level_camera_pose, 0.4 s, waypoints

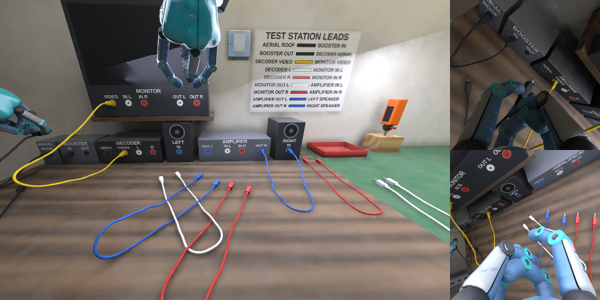R -70 -23 308, -26 76 60, 30 65 -69, 0, tips 0 17 97, 15 0 123, 0 -16 70, -15 0 123. L -481 88 380, -3 74 67, -3 -67 74, 0, tips 0 -17 96, 10 0 122, 0 16 70, -10 0 122. Base. Head 0 20. Camera 1061, 0 35 94, 100 0 0
R482494327474576560530565431000t500500500i500500500m500500500r500500500 L380522345497574567497433574000t500500500i500500500m500500500r500500500 B500500500 E500500

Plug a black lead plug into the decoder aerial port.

Rt500507488m500499509 L385541358497576564497436576000t500494489i483500490m500501508r518500489
